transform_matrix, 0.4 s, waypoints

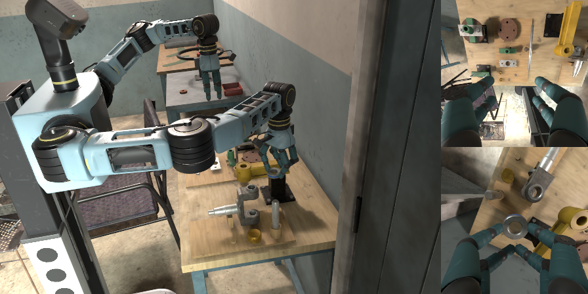R 588 -112 185, 0 0 -100, -46 89 0, 34, tips 19 -24 131, 19 27 131, -19 8 126, -19 -6 126. L 456 215 327, 0 0 -100, -3 -100 0, 63, tips 19 40 131, 19 -40 131, -19 -40 131, -19 40 131. Base. Camera 325 -910 715, 11 87 -47, 98 -17 -9
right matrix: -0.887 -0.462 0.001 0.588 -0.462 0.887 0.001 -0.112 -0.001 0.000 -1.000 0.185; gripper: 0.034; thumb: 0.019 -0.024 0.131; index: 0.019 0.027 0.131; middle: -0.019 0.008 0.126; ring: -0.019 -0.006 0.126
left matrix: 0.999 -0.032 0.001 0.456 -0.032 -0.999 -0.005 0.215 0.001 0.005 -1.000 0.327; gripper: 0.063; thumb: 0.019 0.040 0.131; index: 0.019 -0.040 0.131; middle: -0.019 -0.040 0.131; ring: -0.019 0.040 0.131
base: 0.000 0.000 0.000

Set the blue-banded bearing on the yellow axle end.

right matrix: -0.603 -0.797 0.000 0.529 -0.797 0.603 0.000 0.040 0.000 0.000 -1.000 0.205; gripper: 0.020; thumb: 0.019 -0.011 0.127; index: 0.019 0.006 0.125; middle: -0.019 0.005 0.125; ring: -0.019 -0.005 0.125
left matrix: 0.999 -0.032 0.001 0.456 -0.032 -0.999 -0.005 0.216 0.001 0.005 -1.000 0.326; gripper: 0.064
